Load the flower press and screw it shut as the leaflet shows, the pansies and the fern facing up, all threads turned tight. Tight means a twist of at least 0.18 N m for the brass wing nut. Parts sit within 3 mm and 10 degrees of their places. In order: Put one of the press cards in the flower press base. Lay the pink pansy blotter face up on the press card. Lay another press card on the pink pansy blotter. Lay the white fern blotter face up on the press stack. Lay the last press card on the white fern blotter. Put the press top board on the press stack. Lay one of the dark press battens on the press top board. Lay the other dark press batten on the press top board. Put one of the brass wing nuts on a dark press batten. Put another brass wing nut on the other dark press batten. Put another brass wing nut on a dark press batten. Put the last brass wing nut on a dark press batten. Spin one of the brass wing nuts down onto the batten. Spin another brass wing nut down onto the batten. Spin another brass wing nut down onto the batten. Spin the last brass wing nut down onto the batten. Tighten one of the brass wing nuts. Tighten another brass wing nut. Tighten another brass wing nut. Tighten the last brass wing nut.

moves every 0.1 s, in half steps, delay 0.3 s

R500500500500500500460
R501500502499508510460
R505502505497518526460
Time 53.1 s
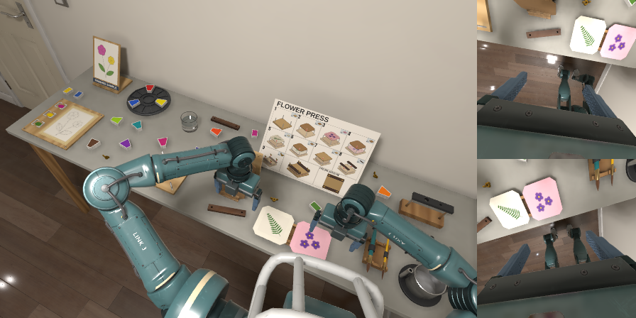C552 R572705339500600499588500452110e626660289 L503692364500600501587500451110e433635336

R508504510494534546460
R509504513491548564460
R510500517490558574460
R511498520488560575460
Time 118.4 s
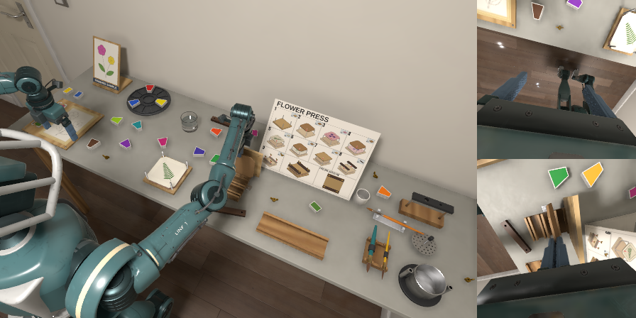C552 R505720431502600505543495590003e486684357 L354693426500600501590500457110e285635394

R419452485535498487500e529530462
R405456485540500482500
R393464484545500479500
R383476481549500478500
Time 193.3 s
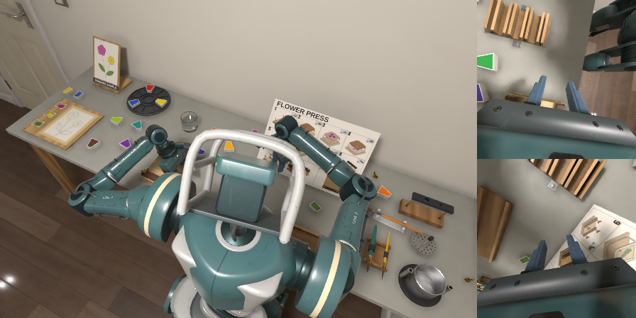C552 R547731423500600500466500594040e598688368 L462737412544587479457500410040e390711371

L498500499 B501489500
B500495500
hold
hold
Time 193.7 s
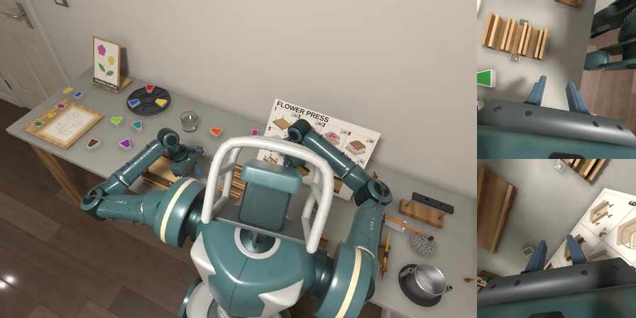C552 R556731420500600500466500594040e606688366 L470737409544587479457500410040e397711368

hold
hold
hold
R521498485502516501484
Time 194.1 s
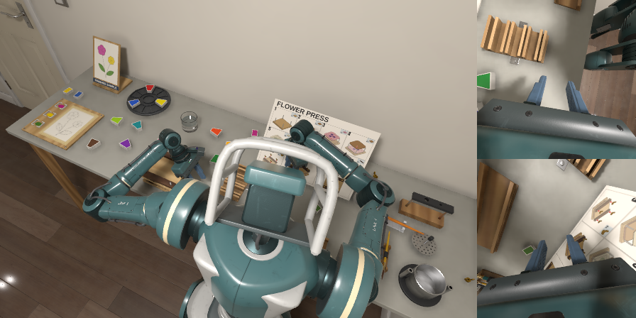C552 R556732420500600500466500594040e606688366 L471737409544587479457500410040e397711368

R544496466503534503500
R575492444507554506500
R593490430509568506500
R604490422509578506500
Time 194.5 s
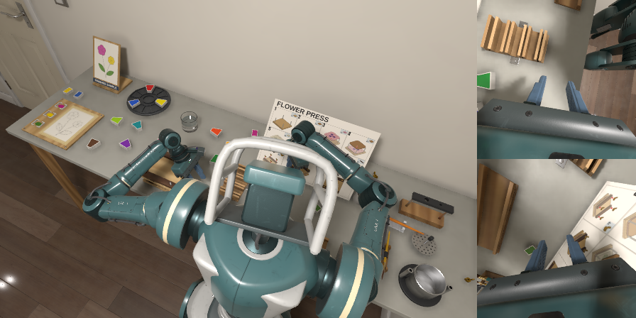C552 R560731417500600501478499597040e611689362 L470737409544587479457500410040e397711368

R604490422507578506500
R606488423507578506500
R606488423507578506500e570494380
R606490423509578506500e559488373
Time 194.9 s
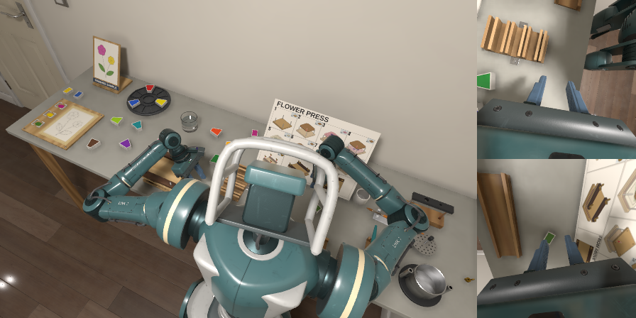C552 R581729401498600509530492595024e631692343 L471737409544587479457500410040e397711368

R606488423509578506500
R606488421509578506500
R606490421507578506500
R606490423507578506500
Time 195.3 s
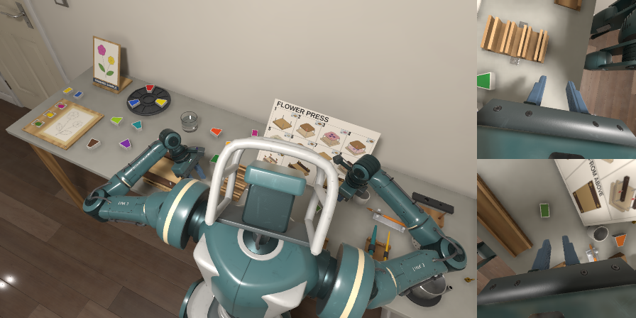C552 R603726385501599516577489563024e643690316 L471737409544587479457500410040e397711368

R603490424509574506500
R601490426509572506500
R596488427507570506500
R593488432507568506500
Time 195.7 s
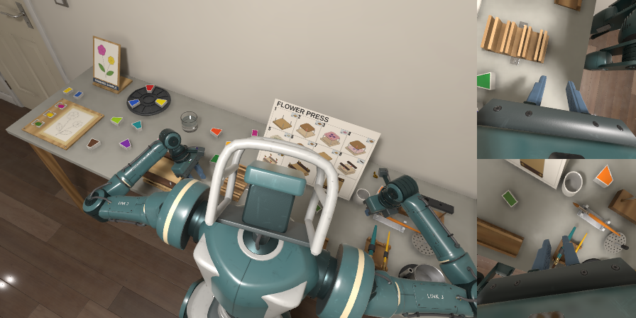C552 R625724368507598520599491511024e645685288 L471737409544587479457500410040e397711368

R590490433507566504500
R590492433507564504500
R583492437507560504500
R567492450505550503500
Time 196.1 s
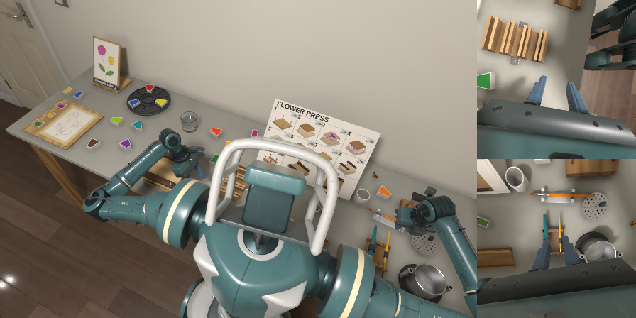C552 R645721353513597520592495461024e639677267 L471737409544587479457500410040e397711368

R547494463503534503500
R526498480502518501500
hold
hold
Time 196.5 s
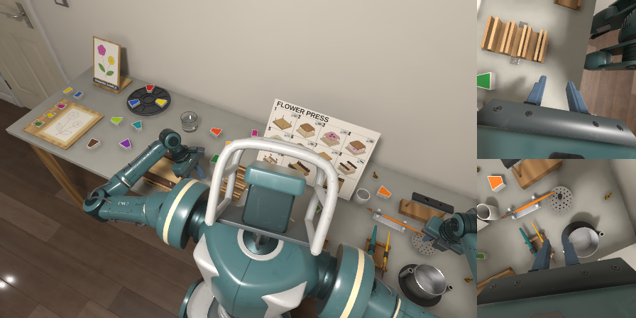C552 R659720342518597519572500431024e634672258 L471737409544587479457500410040e397711368

hold
hold
R516512496500512500500
R535526493499528502500
R557546486499548502500
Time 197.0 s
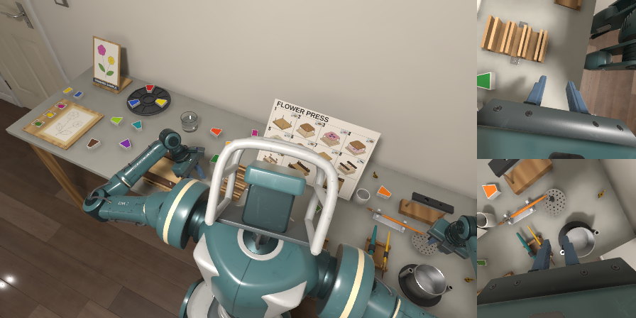C552 R660720341519596519571500429024e634671258 L471737409544587479457500410040e397711368

R575558483500562500500
R582564479500568500500
R582564479500570500500
R582562479501570498500
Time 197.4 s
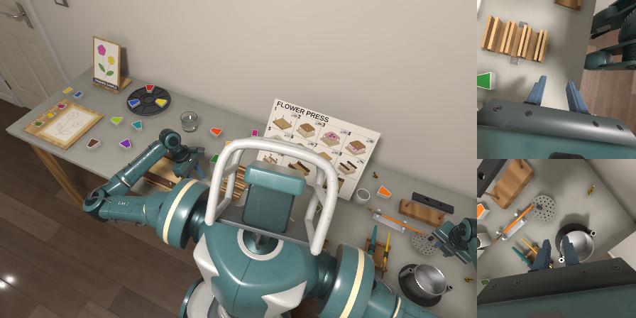C552 R671728338523597512545500411024e636673260 L471737409544587479457500410040e397711368

R582562479501570498500
R580562480500568500500
R574560480500564500500
R558546485500550500500
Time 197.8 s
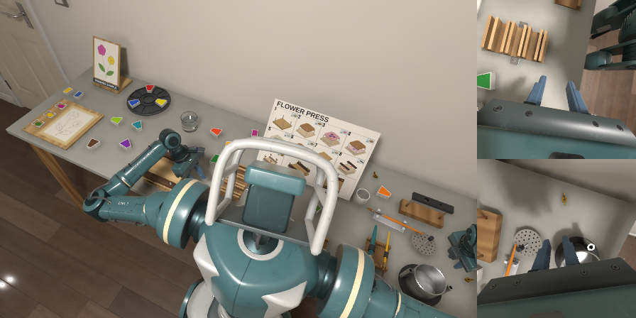C552 R689742334526597499496500400024e640678268 L471737409544587479457500410040e397711368

R540530490501534498500e510518534
R520514495501518498500e506504518
R506504500
hold
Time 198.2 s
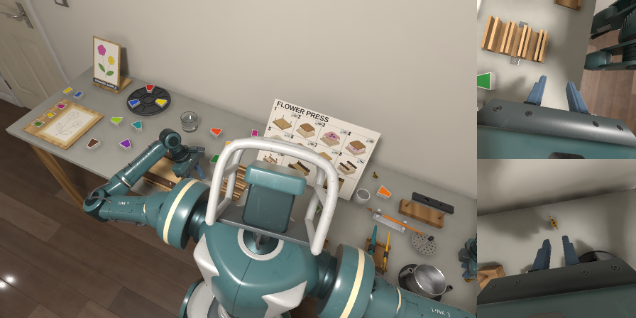C552 R701752330523597490459500409024e643685278 L471737409544587479457500410040e397711368

R500500500500500500500
hold
hold
hold
R512504495500498500500
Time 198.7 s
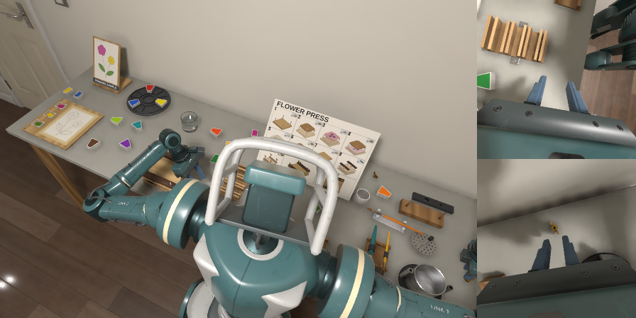C552 R702753330524597489457500410024e643685278 L471737409544587479457500410040e397711368

R525512490
R530516487499498502500
R528516489
R518516494500498500500
R507520498
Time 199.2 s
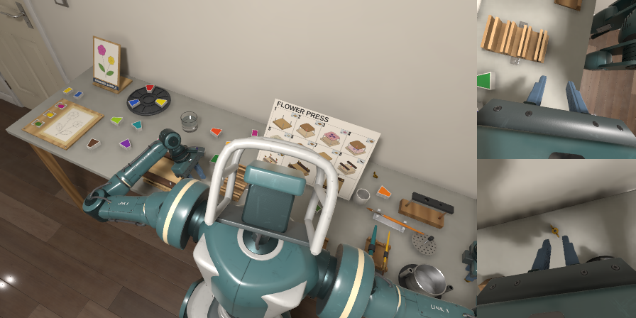C552 R705754328524597489457500410024e643686280 L471737409544587479457500410040e397711368

R500528500
R500532500
R500528500
R500518500
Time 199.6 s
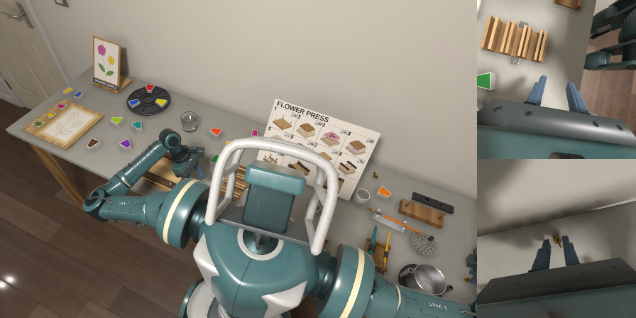C552 R708758327523597489459500409024e644688282 L471737409544587479457500410040e397711368

hold
R500506500
hold
hold
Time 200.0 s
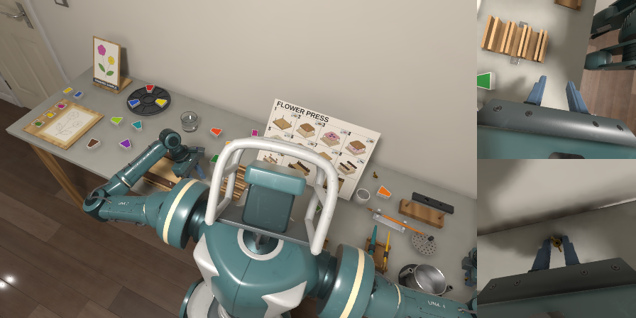C552 R708762327523597489458500409024e644689283 L470737409544587479457500410040e397711368

R500502500
R500498500500500500476
hold
hold
R500498500
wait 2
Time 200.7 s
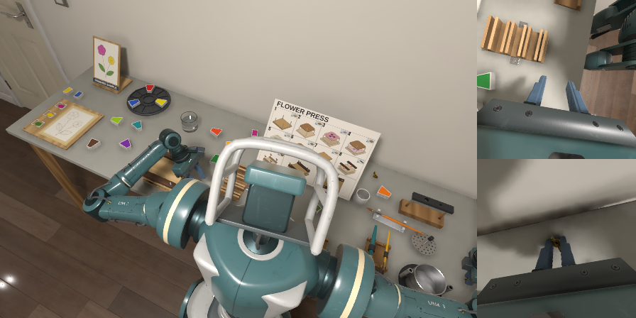C552 R708762327523597489458500409013e644689283 L471737409544587479457500410040e397711368

R495482503500498500500
R489464510
R476444527500494500500
R462432548500488500500
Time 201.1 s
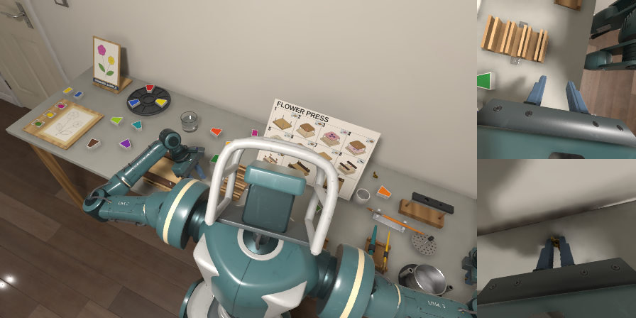C552 R708761327523597489459500409013e644688282 L471737409544587479457500410040e397711368

R451424568500482500500
R443422580500478500500
R436430591500476500500
R433440594500476500500
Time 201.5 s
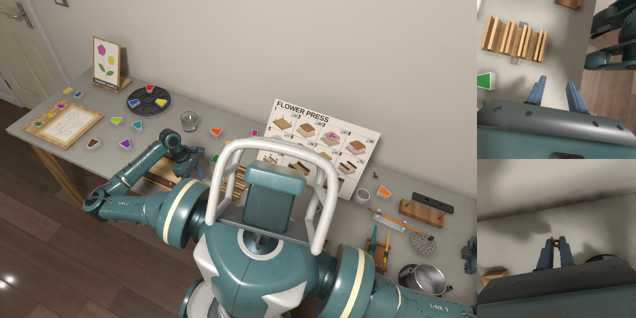C552 R701747336525597491466500406013e644685281 L471737409544587479457500410040e397711368

R432452598500476500500e507502552
R432464598500474500500e506504562
R429474601500472500500e504504569
R424480604500472500500
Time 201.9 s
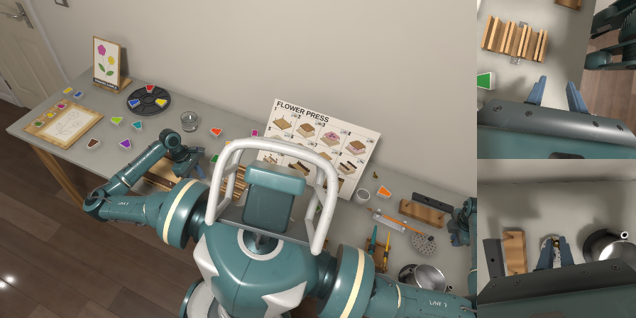C552 R687734356526597496483500401013e645686289 L471737409544587479457500410040e397711368

R427484601500474500500
R437486589500478500500
R463492554500486500500
hold
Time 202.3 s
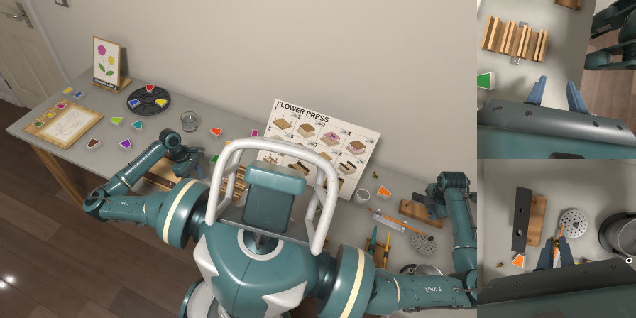C552 R672730378526597501503500400013e645687304 L471737409544587479457500410040e397711368

hold
hold
R500500500
B499502500
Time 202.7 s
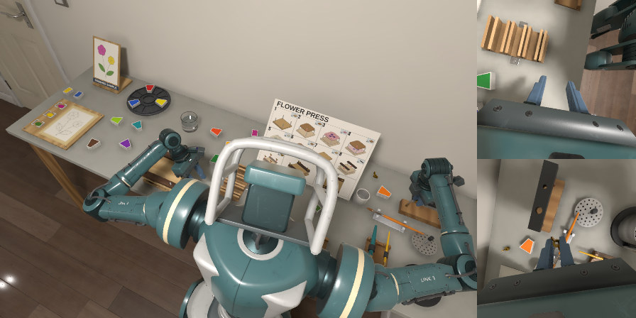C552 R668729385526597503509500400013e644688310 L471737409544587479457500410040e397711368

B496505500
B493509500
B490513500
B488516500
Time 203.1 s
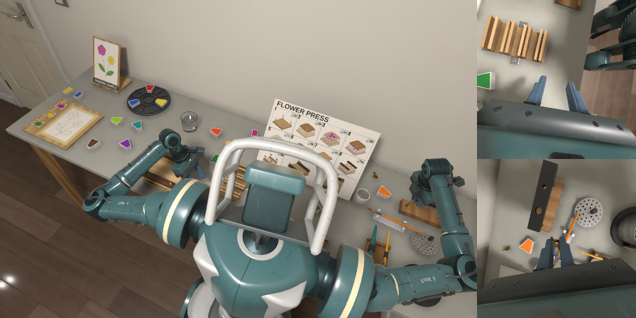C552 R667729385526597503509500400013e643688310 L470737409544587479457500410040e396711368

B485519500
B483522500
B480525500
B478528500
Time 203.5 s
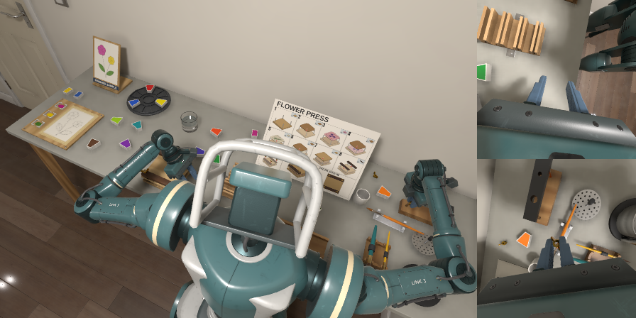C552 R659729383526597503509500400013e635688308 L462737407544587479457500410040e388711366

B476531500
B475533500
B474535500
B472537499
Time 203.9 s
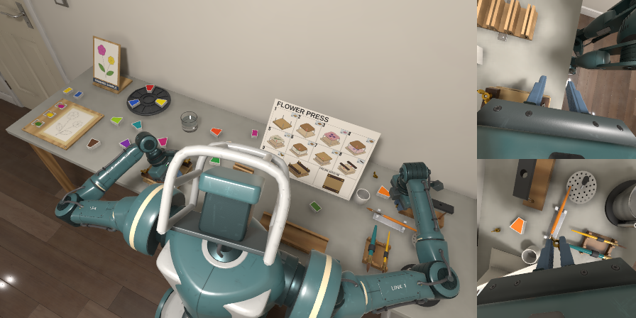C552 R644729380526597503509500400013e621688305 L447737404544587479457500410040e374711363

B471538499
B470539500
B469539500
B468540500
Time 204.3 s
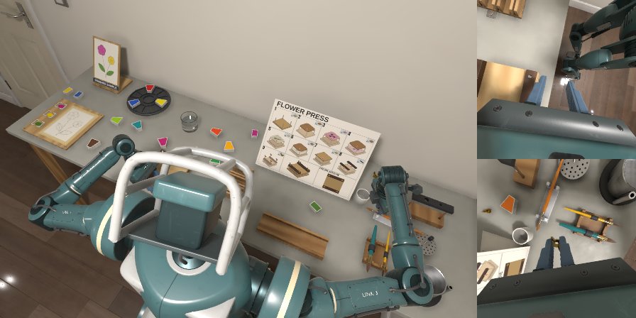C552 R625729375526597502509500400013e602688301 L429737400544587479457500410040e355711359

B469540500
B470540500
B470539500
B470538500
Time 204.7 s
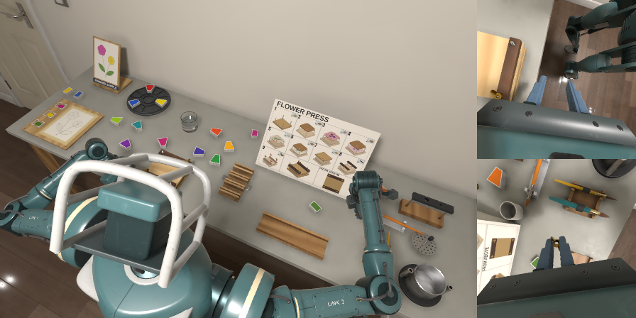C552 R604729371526597503509500400013e581688296 L408737395544587479457500410040e334711354

B471537500
B473535499
B474534499
B476532500
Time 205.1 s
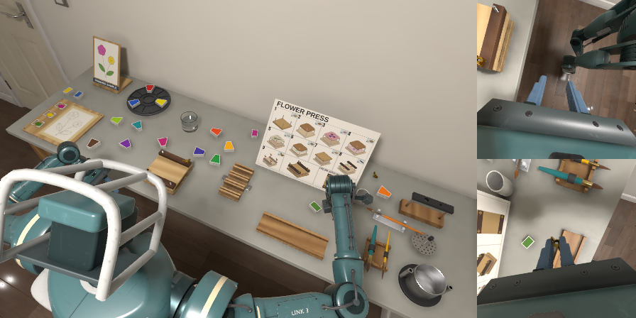C552 R584728366526596503509500400013e561688292 L388737391544587479457500410040e314711350

B478529500
B480526500
B482523500
B485520500
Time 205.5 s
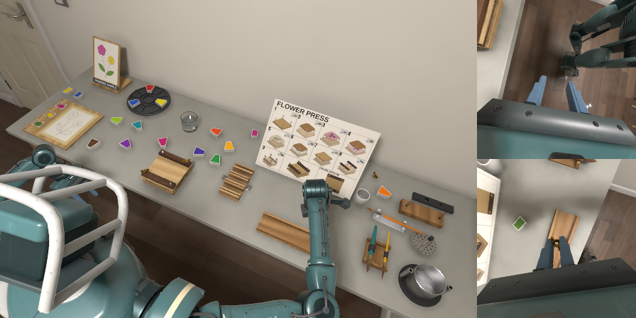C552 R568728363526596503509500400013e545688288 L371737387544587479457500410040e298711346

B487516500
B490513500
B492510500
B495506500
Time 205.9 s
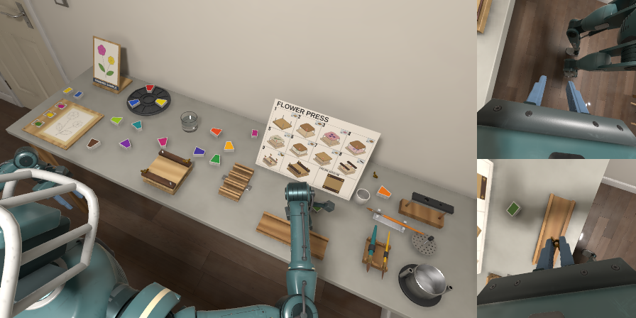C552 R557729360526596502509500400013e534688286 L360737385544587479457500410040e287711344

hold
hold
hold
hold
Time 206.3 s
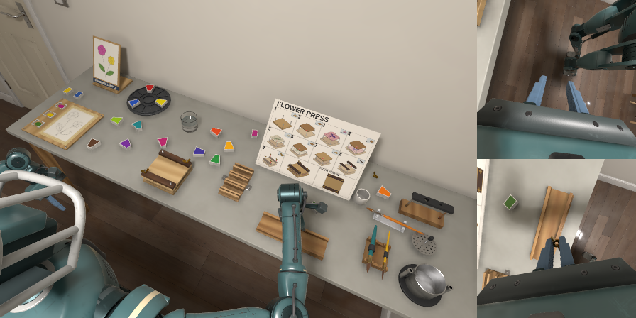C552 R553728359526596503509500400013e530688285 L357737384544587479457500410040e283711343

hold
R478502511
R454506523
R423510539
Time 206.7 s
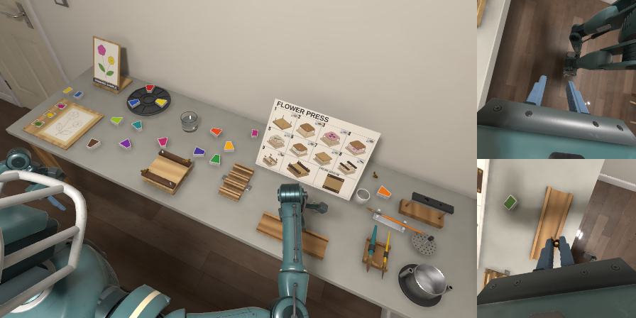C552 R554729359526597502509500400013e530688285 L357737384544587479457500410040e283711343

R402514550
R392516556
R390516555e476514566
R390512553e473506569
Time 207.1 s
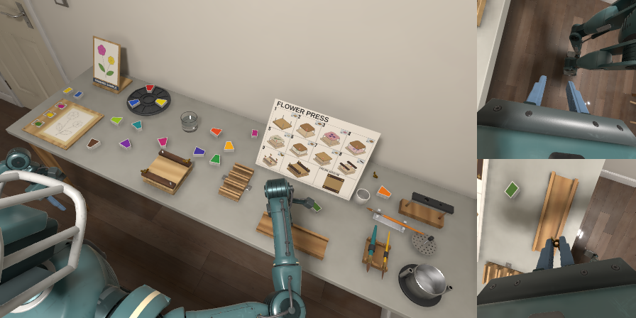C552 R539730367526596503509500400013e529690292 L357737384544587479457500410040e283711343

R390510555
R390508555
R389506557e454498577
R390506555500498500500e450486578
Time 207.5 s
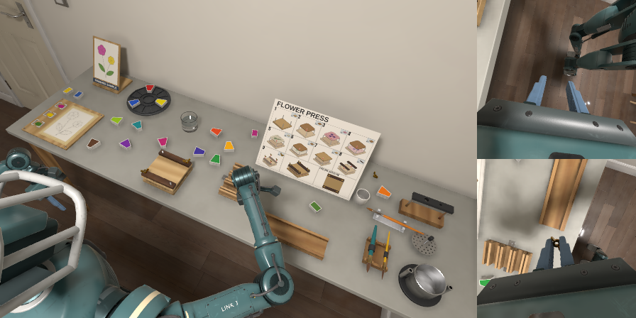C552 R516733379526596502509500400013e523693307 L357737384544587479457500410040e283711343

R390502555e444476578
R390500555e439476573
R390498555e429482572
R389500557
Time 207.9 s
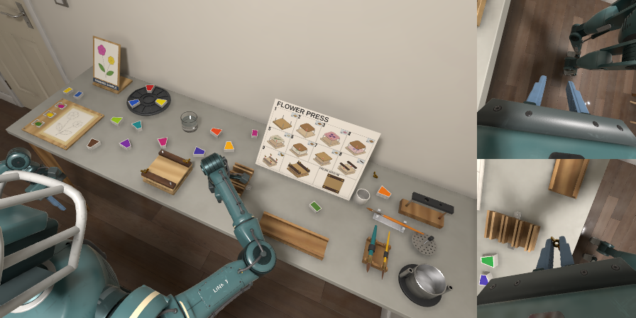C552 R493735391526596502510500400013e512691323 L357737384544587479457500410040e283711343

R392500556
R390500555
R392502554
R402512548
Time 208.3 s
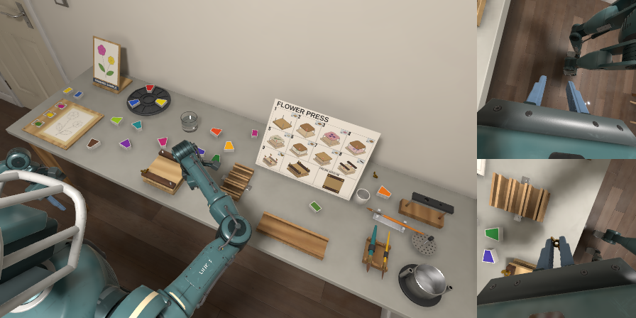C552 R470735403526597502510499400013e495688339 L357737384544587479457500410040e283711343

R423526539
R454540525
R480544511e476510504
R497530503e496510499
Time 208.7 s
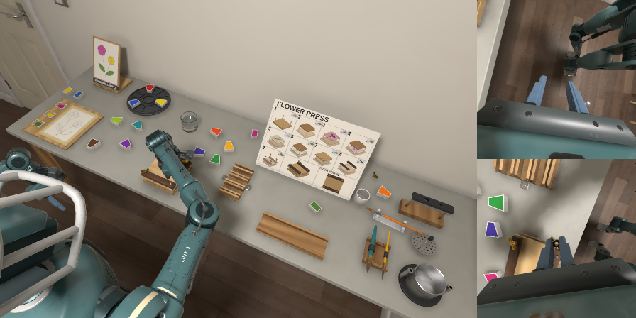C552 R450737413526597502510500400013e474688348 L357737384544587479457500410040e283711343

Re500504500
hold
R500500500
hold
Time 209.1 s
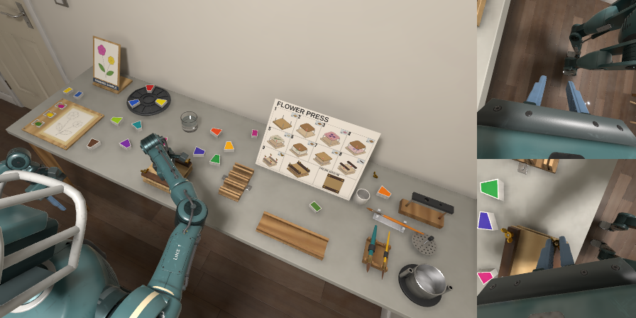C552 R447743415526597503510500400013e471690348 L357737384544587479457500410040e283711343

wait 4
R494500498
R486500496
R474502495
R471504494
R474504495498500501500
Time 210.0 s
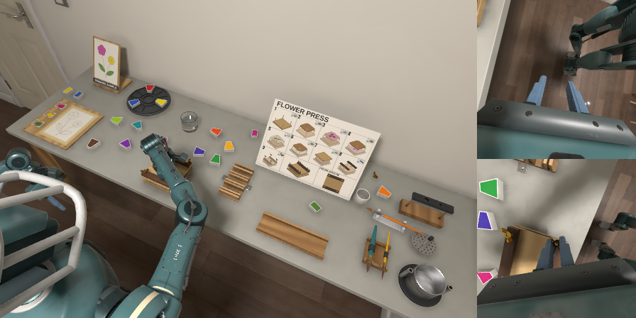C552 R447743414526597503510500400013e470690348 L357737384544587479457500410040e283711343

R480502497
R490504497
R496508499
R500512500
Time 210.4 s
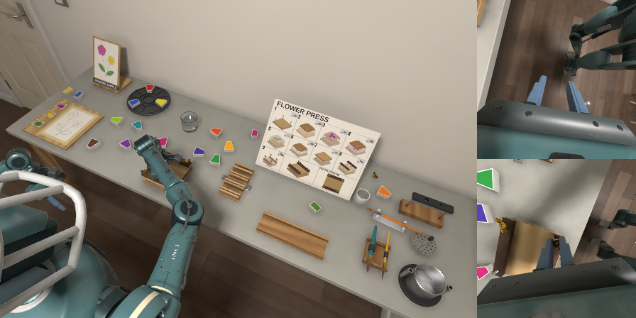C552 R441744413525597502510499400013e467691349 L357737384544587479457500410040e283711343

R500516500
R500514500
R500514500
R500508500
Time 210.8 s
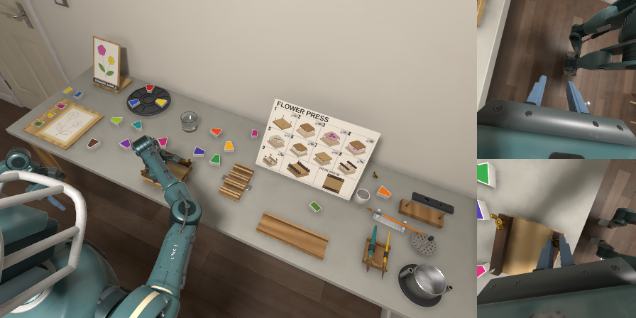C552 R440746413525597502510499400013e466692349 L357737384544587479457500410040e283711343

hold
hold
R500502500500500500512
hold
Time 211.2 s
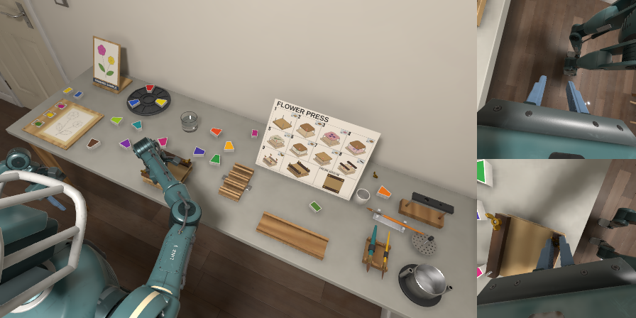C552 R440747413525597502510499400013e466693349 L357737384544587479457500410040e283711343

hold
hold
hold
hold
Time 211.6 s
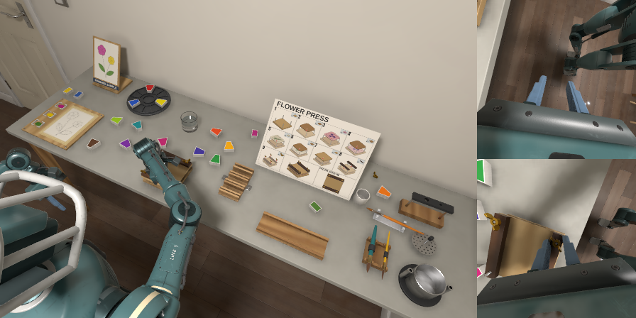C552 R440748413525597502510499400025e466693349 L357737384544587479457500410040e283711343

R502478499500498500500
R508458492500492500497
R530444475499472502500
R552446454497450505500e609480473
R571448436494432507500
R580452426492420506500
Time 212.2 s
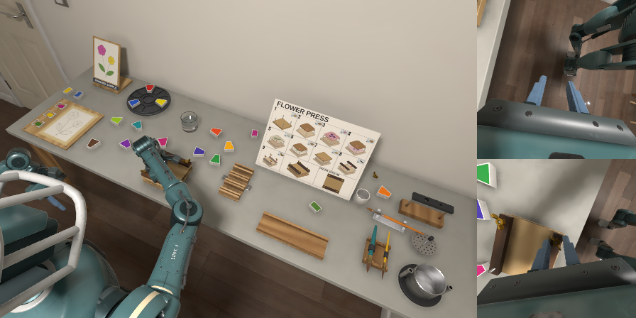C552 R441742412525597503515499401022e473690348 L357737384544587479457500410040e283711343

R583454423492416506500
R580456424493418504500
R578458426495422505500
R571460430494428507500e582480417
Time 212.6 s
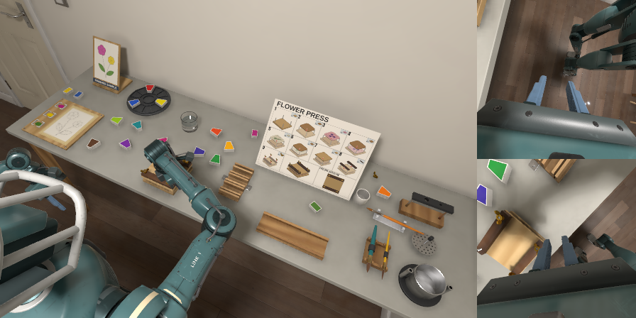C552 R456731398517598511561498421022e500687336 L357737384544587479457500410040e283711343

R556470445495442505500
R537480462495460503500
R517490482496480501500
hold
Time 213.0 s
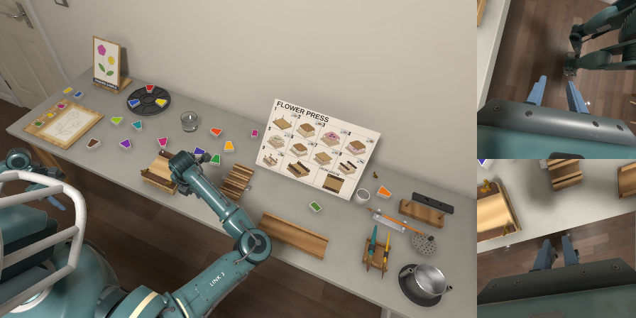C552 R472722383506599515593500463022e517684319 L357737384544587479457500410040e283711343

R502500501
R502500501500500500500
hold
hold
